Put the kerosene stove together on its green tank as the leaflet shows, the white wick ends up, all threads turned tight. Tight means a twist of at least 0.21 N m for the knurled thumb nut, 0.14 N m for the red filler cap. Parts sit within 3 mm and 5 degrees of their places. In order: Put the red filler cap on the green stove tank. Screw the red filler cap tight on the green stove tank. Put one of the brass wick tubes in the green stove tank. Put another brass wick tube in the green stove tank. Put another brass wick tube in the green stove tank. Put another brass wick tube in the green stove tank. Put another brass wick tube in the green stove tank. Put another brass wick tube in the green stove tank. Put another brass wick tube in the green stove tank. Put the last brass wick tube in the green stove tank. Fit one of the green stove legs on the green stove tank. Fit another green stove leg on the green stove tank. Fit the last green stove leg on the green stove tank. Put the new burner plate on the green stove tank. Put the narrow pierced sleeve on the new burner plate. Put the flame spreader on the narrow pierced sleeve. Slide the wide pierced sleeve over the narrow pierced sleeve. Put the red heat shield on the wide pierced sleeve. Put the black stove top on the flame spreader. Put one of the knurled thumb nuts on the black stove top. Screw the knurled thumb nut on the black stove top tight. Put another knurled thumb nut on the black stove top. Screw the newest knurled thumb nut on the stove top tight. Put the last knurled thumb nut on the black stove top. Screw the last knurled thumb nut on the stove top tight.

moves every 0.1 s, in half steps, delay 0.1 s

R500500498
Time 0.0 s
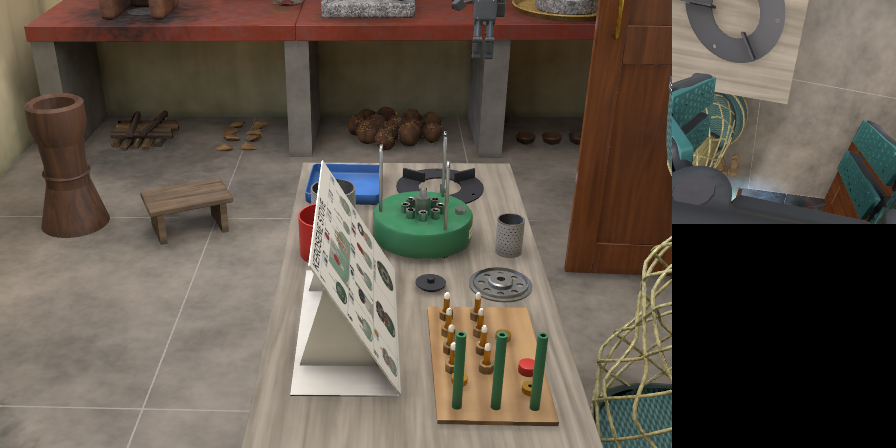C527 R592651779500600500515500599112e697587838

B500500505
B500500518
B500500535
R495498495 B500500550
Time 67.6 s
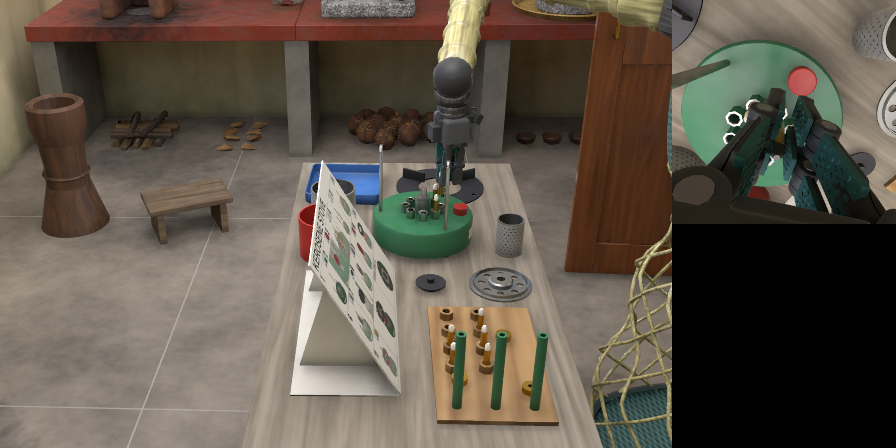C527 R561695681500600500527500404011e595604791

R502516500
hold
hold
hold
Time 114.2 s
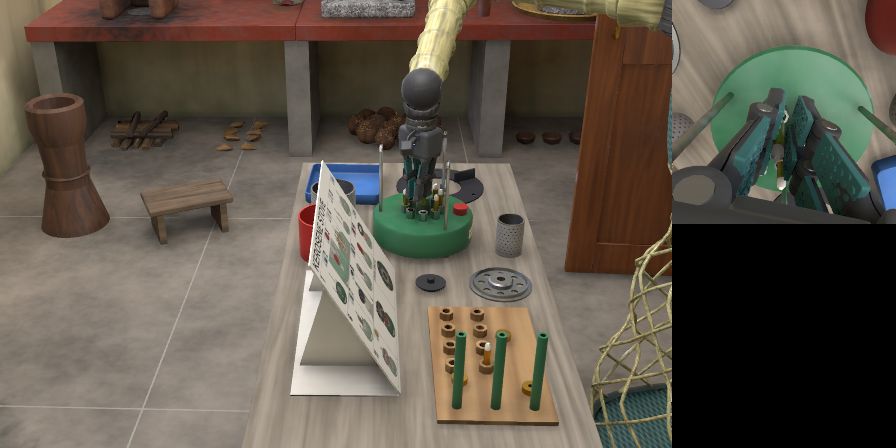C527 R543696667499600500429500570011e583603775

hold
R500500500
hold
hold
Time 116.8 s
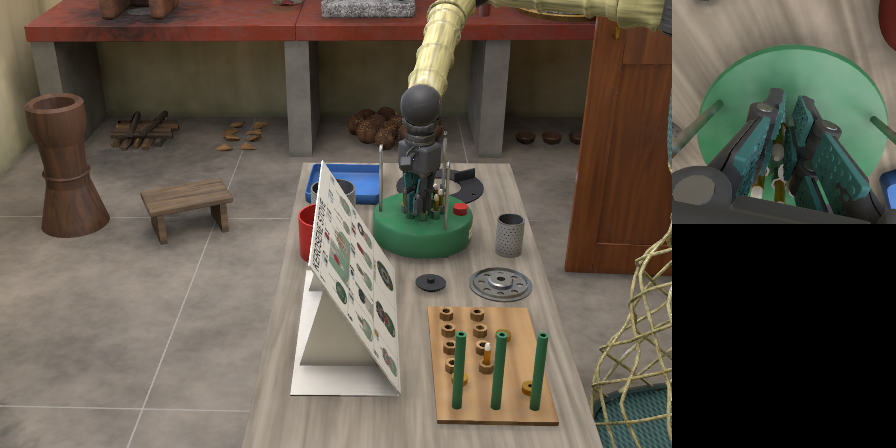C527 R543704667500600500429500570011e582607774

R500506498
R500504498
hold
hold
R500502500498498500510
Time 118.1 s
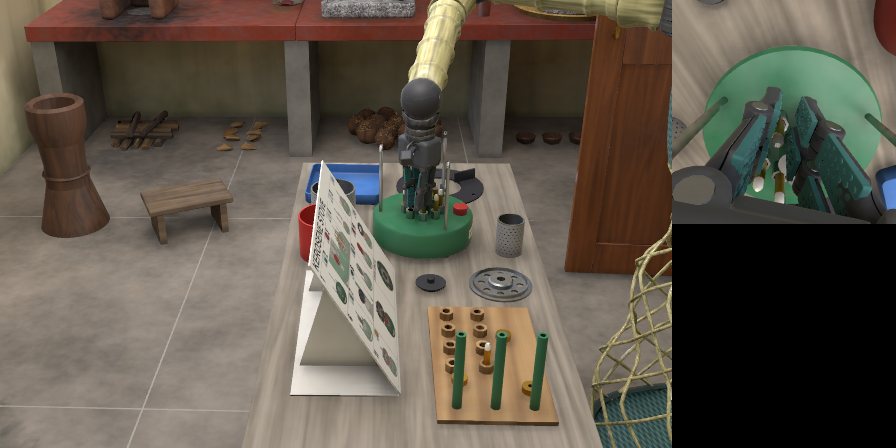C527 R543699666500600499428500569016e582605774

R481452448e476488461
R473468421
R472484405
R474492399
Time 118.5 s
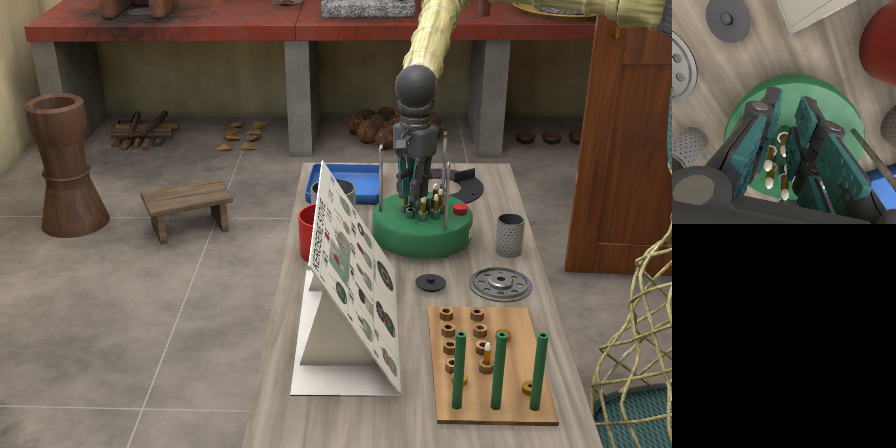C527 R539690654500600499428500569016e578601766

R479498396
R485502395e465506408
R489504394e469510407
R493508396500500502534e473512407
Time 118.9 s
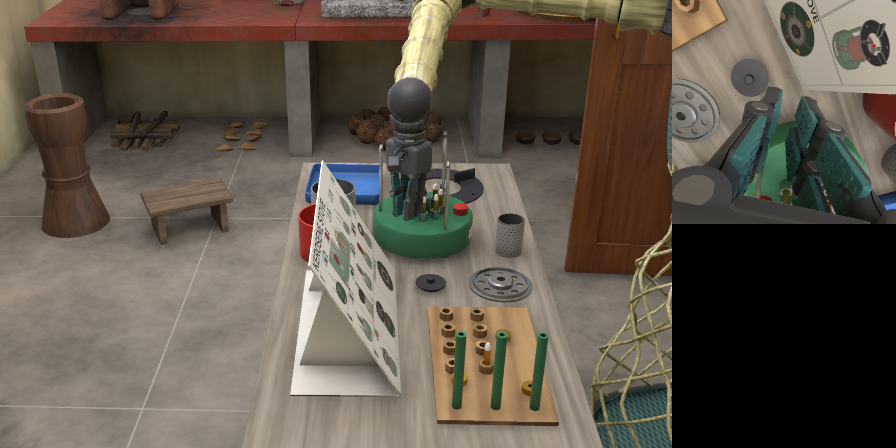C527 R535690631500600500428500569016e568601745

R499508395e476512404
R507514396
R509514396
R516514397
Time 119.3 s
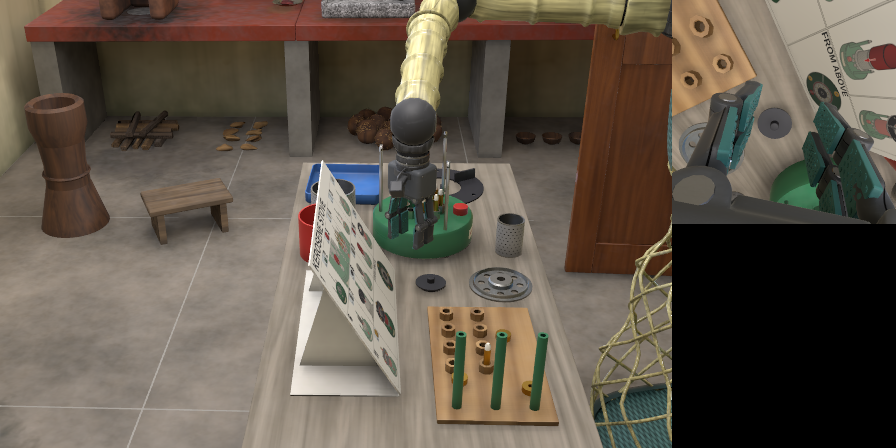C527 R535692608500600500428500569050e563604724

R522514398
R528516401
R535516402
R539518404
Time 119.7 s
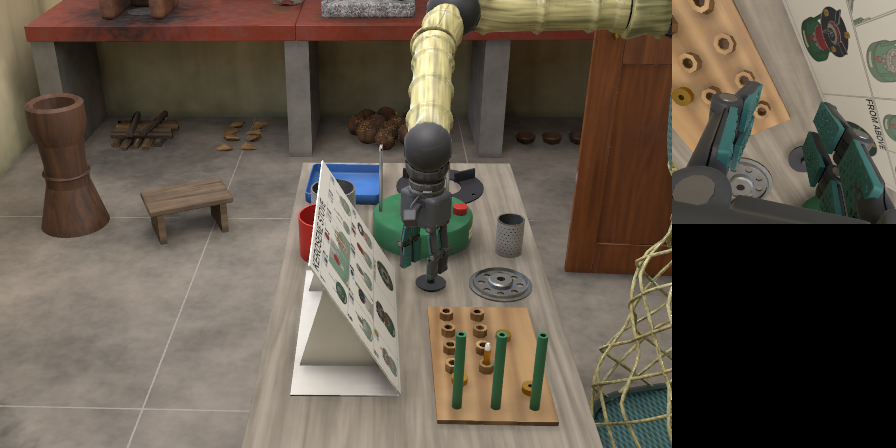C527 R540695585500600500428500569050e561606702

R541518405
R546518409e511526420
R552520412
R553524418
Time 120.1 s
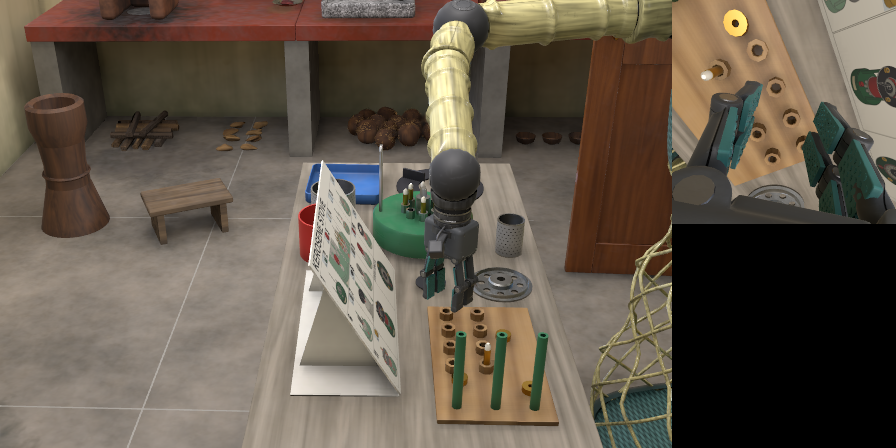C527 R550699565500600500428500569050e563611683

R550522426
R542522442
R531520459
R519516477
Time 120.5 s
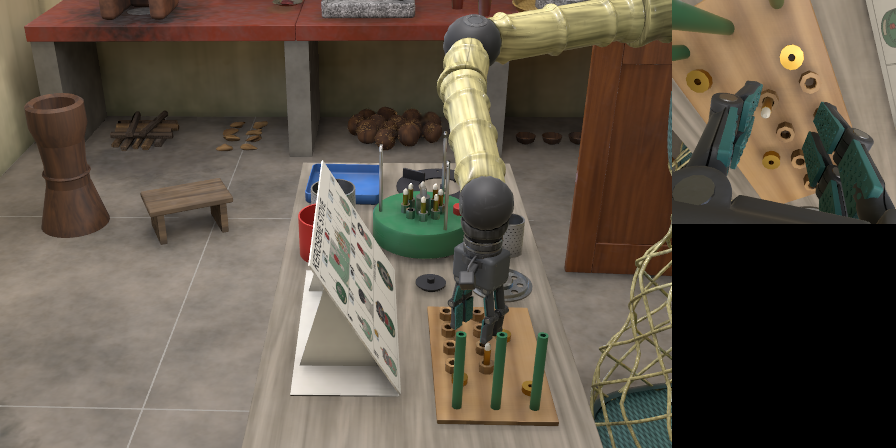C527 R560704550500600501428499569050e567615667

R508512489
R501508496
hold
hold
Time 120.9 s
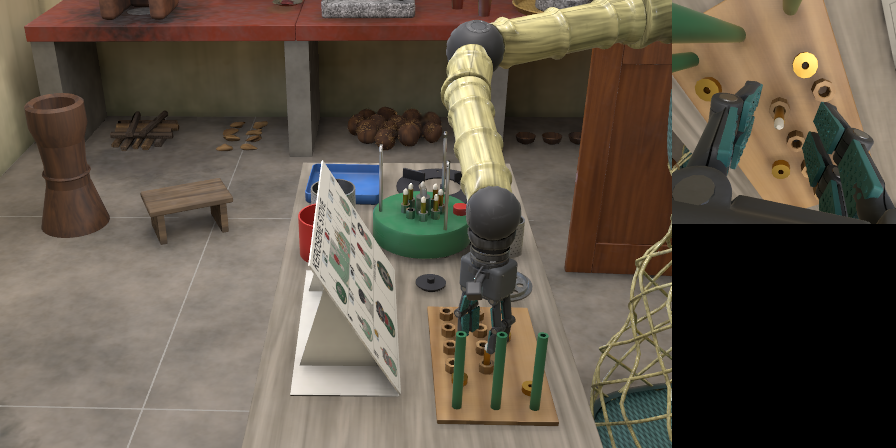C527 R562707548500600500428500569050e568617664

hold
hold
hold
R500500502
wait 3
R500510500500502500480
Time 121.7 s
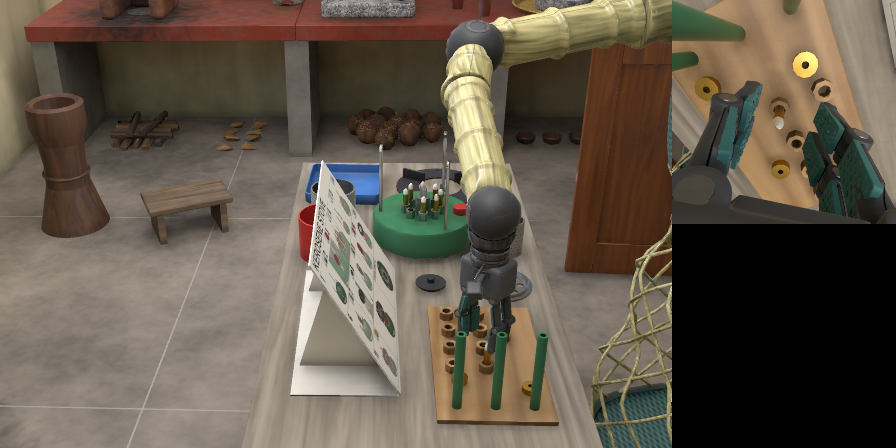C527 R562707548500600500428500569050e568617664

R500524500
R500538500
R502546500
R502540500
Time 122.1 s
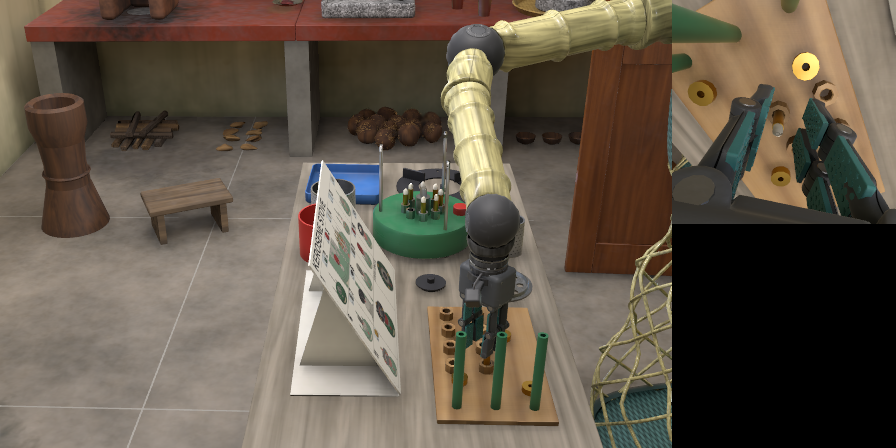C527 R561712548500600500429500570030e569619663

R500528500
R500516500
R500510500
R500504500
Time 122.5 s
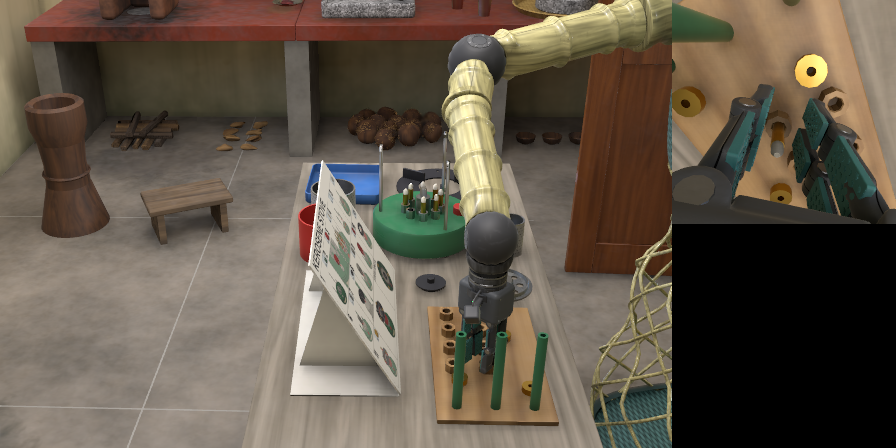C527 R562719548500600500429500570030e569623662

hold
R500500502500500500470
hold
hold
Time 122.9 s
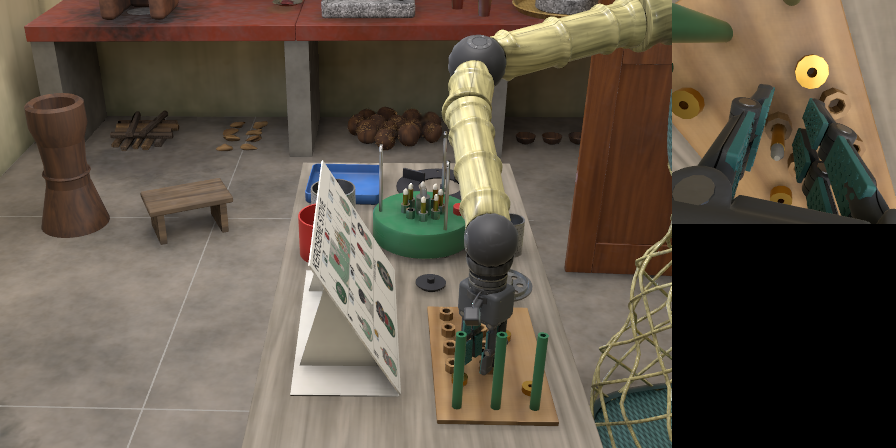C527 R562719548500600500429500570029e569624662

hold
hold
hold
R500484500
R500468502
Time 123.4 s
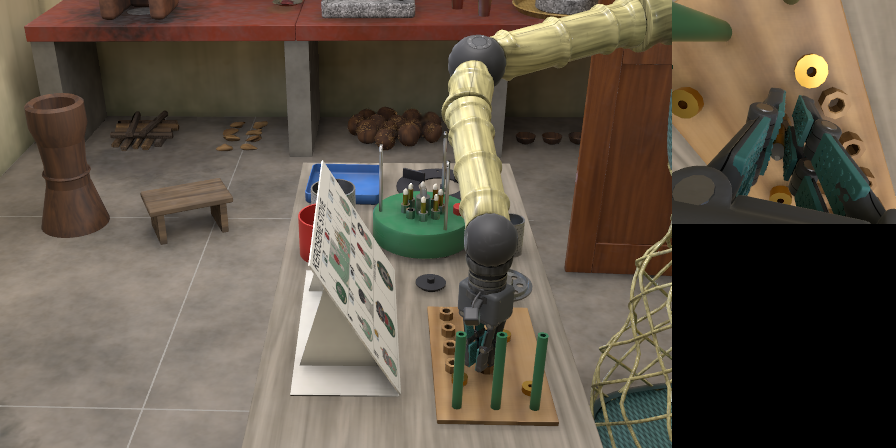C527 R562719548500600500429500570011e569624662

R494460513500498500500
R484460533
R472462559
R461468584
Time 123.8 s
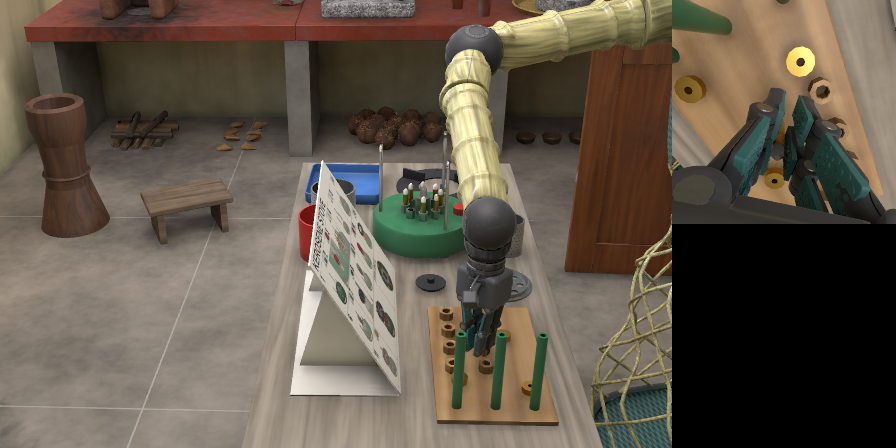C527 R560712552499600500428500569011e567619667

R457472597500498498500e478484600
R460476601
R462480602502498498500
R464480602502498500500
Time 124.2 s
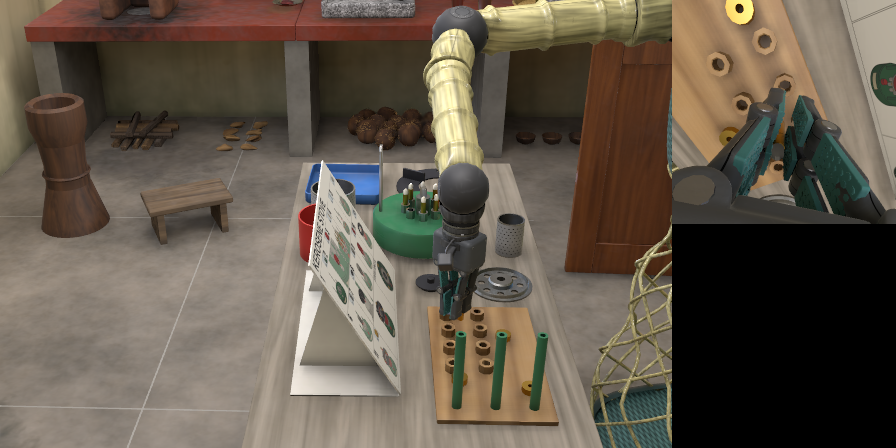C527 R551705571500600499427500569011e563614687

R468482603502496500500
R470484605
R472484605
R474484605500498500500e508490598
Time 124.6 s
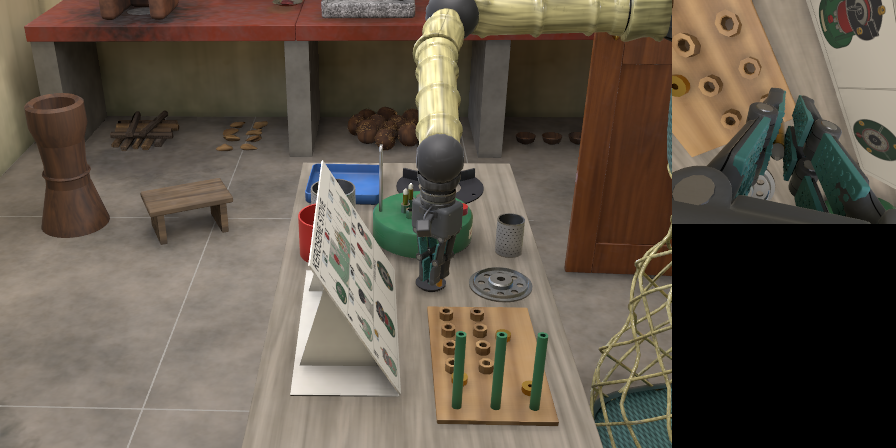C527 R544701594499600499426500567011e562609708

R479486606
R481488608502498498500
R485488607502496498500
R487486607
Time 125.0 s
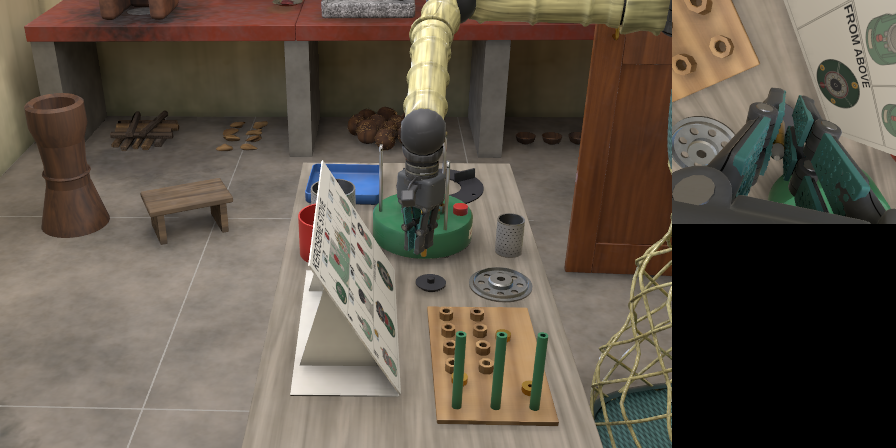C527 R539698618500600499425500566011e564606731

R491486608e530492597
R495488610500498500500e534498594
R497492609e540492595
R497494607502498500500e541490587
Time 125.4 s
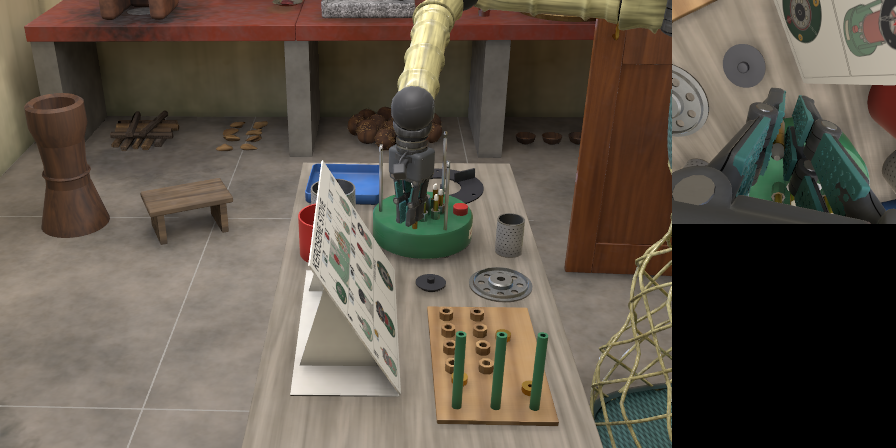C527 R536695642500600499424500565011e571603753

R502498601e542496581
R503498591502498500500e541498573
R504510568
R502514544
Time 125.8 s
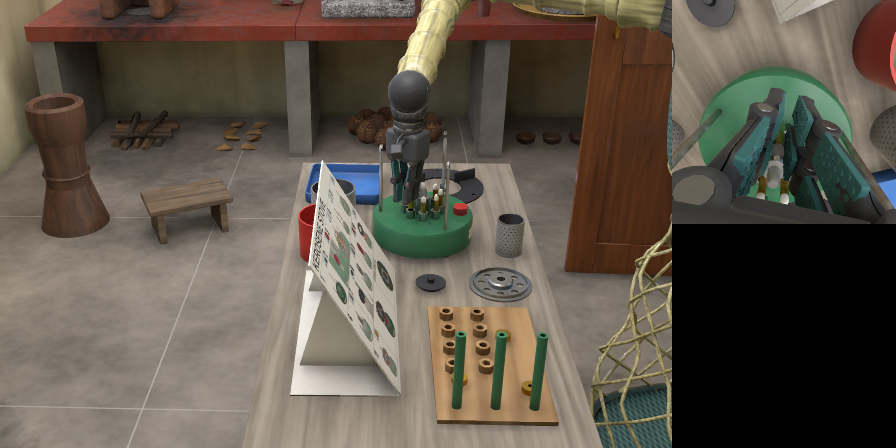C527 R536695666499600499423500563011e582603774

R501514520
R501510504
hold
hold
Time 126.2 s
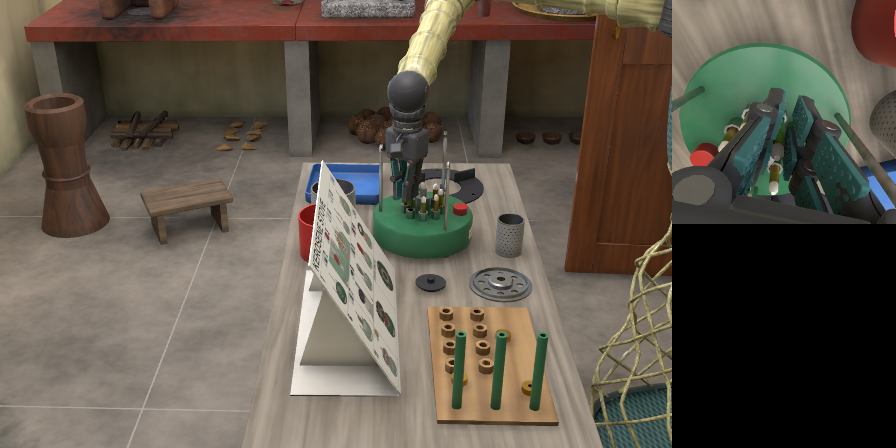C527 R537698670500600500423500563011e583603775

R500500500
hold
hold
R502502498
R502506498
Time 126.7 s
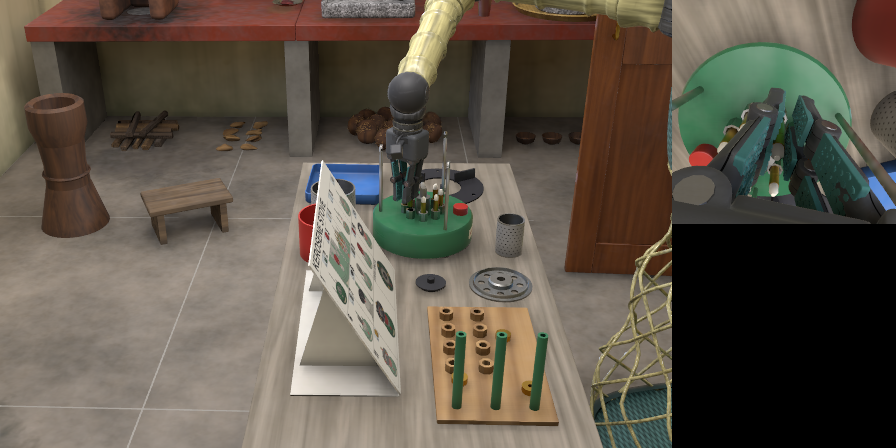C527 R537698670500600500423500563011e583604775

R500510498
R500510500
R502510500
R502510500
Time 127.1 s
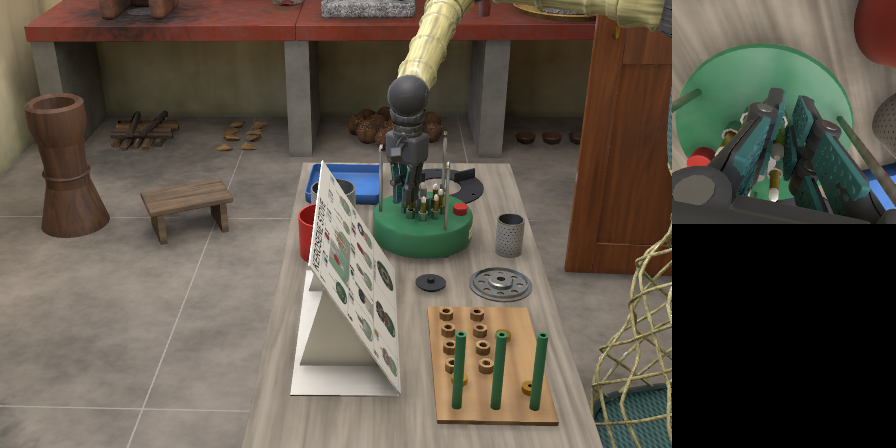C527 R537700670500600500423500563011e582605775

R500510500
R500510500
R500510500
R500510500500498500500
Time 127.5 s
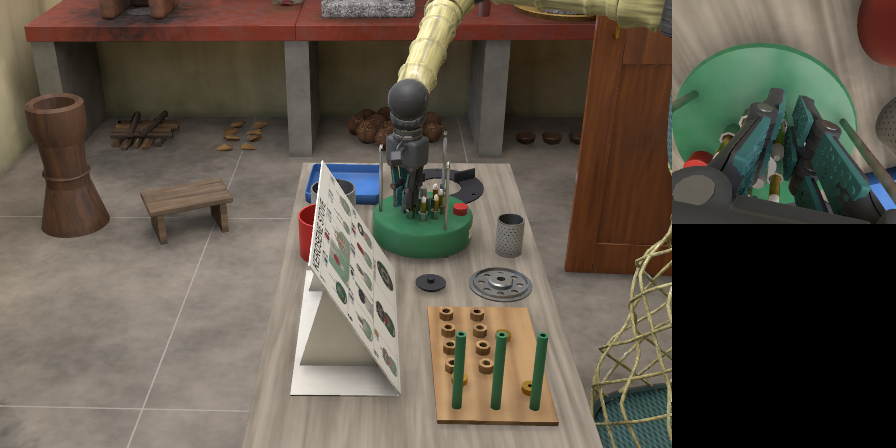C527 R537702670500600500423500563011e582605774

R500510500
R500510498500500500500
R500510500
R500508500
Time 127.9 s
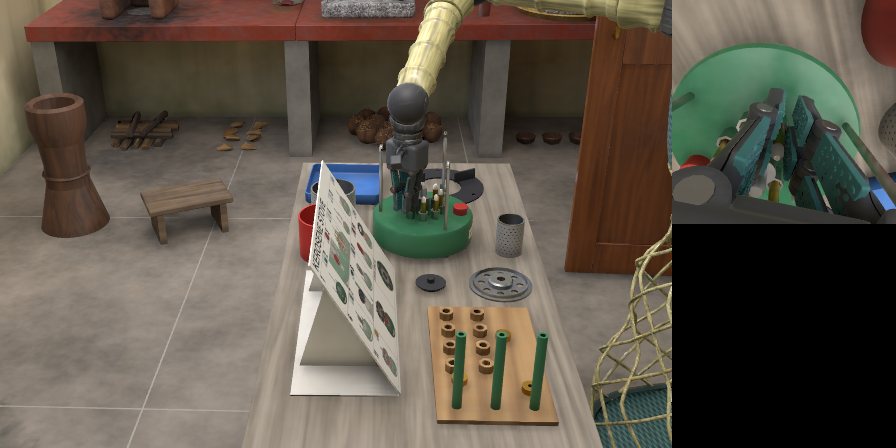C527 R537704670500600500422500563011e582606774

hold
hold
R500500500
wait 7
R500500500500500500510
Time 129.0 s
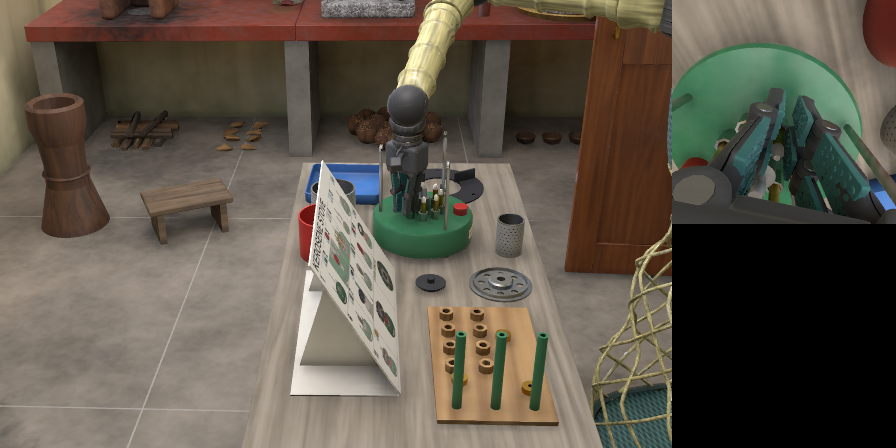C527 R537705670500600500422500563011e582607774

R500500500500500500505
hold
hold
R502494498
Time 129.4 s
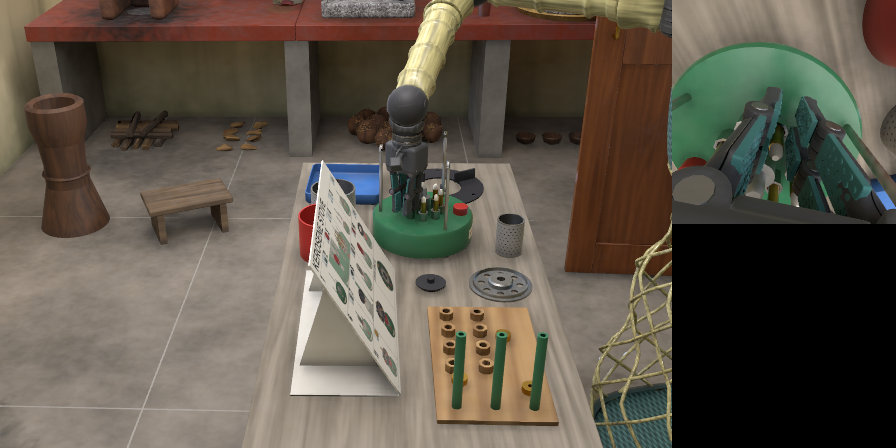C527 R537705670500600499422501563016e582607774

R502482498
R500468498
R499456496
R502452488
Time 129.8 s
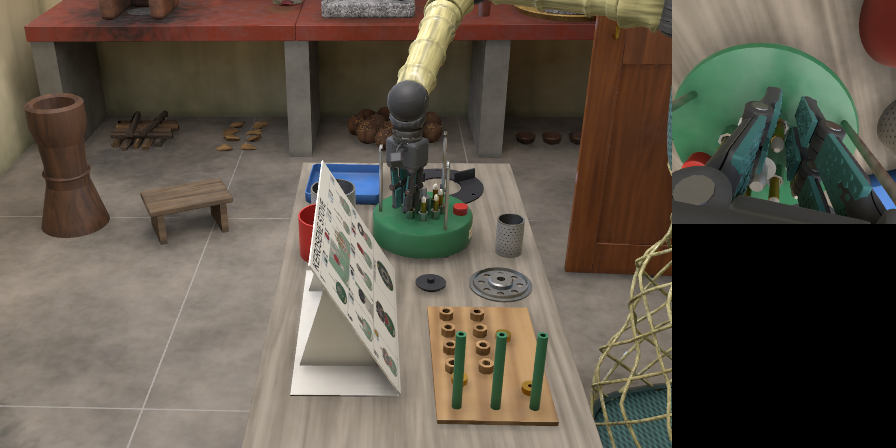C527 R537702670500600499422500563016e582605775

R502458459
R506468428500502500500e471490452
R507474404500504500500e462492433
R507478394500504500500e458490419
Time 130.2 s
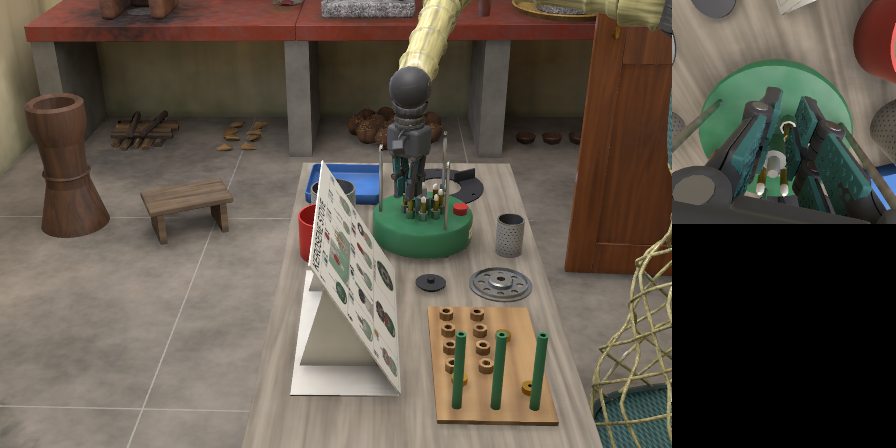C527 R537693662500600499423500564016e579601769

R509480392500504500500e457496409
R509482392500504500500e461498409
R509486392500504500500
R509490392500504500540
